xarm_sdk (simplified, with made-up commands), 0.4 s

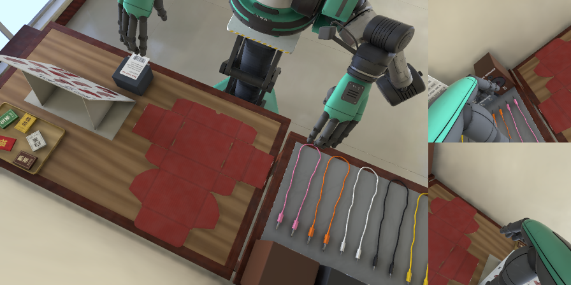R 455 -198 462, 0 0 -100, 100 0 0, 96, tips 15 -12 123, 21 106 124, 4 106 125, -13 107 122, -28 104 102. L 466 262 403, 0 0 -100, -100 0 0, 96, tips 15 12 123, 21 -106 124, 4 -106 125, -13 -107 122, -28 -104 102. Base. Camera 822 120 975, -32 -11 -94, -42 91 3
right.set_servo_cartesian([455.2, -198.2, 462.1, -179.8, 0.0, 90.0])
right.set_gripper_position(850)
right.move_thumb(14.9, -12.0, 123.1)
right.move_index(21.1, 105.6, 124.2)
right.move_middle(3.9, 106.2, 125.3)
right.move_ring(-12.6, 106.7, 121.6)
right.move_little(-28.2, 104.4, 102.2)
left.set_servo_cartesian([465.7, 262.0, 403.5, -179.9, 0.0, -90.0])
left.set_gripper_position(850)
left.move_thumb(15.0, 12.0, 123.1)
left.move_index(21.1, -105.7, 124.2)
left.move_middle(4.0, -106.2, 125.3)
left.move_ring(-12.5, -106.9, 121.5)
left.move_little(-28.2, -104.4, 102.2)
base.move(0.0, 0.0, 0.0)

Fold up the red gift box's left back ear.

right.set_servo_cartesian([460.9, -192.0, 445.3, -179.8, 0.1, 94.0])
right.move_thumb(14.9, -11.0, 123.1)
right.move_index(21.1, 104.6, 124.2)
right.move_middle(3.9, 105.2, 125.3)
right.move_ring(-12.6, 105.7, 121.6)
right.move_little(-28.2, 103.3, 102.2)
left.set_servo_cartesian([475.8, 256.0, 388.3, -179.5, 0.2, -93.0])
base.move(0.1, 0.2, 0.0)
